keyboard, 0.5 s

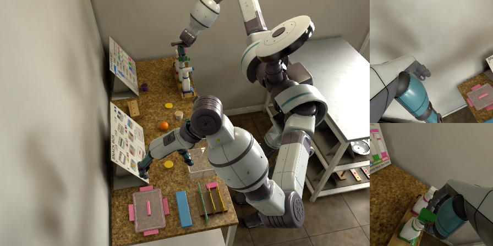R -47 1166 1707, 0 100 1, -19 -1 98, 23, tips 21 37 153, 34 80 154, 10 80 154. L -75 764 530, 0 100 0, 98 0 21, 119, tips 21 14 152, 30 -130 154, 6 -130 154. Base. Camera 1398, -2 73 68, 100 3 0

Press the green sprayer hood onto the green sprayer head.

R> d1 f6 x15
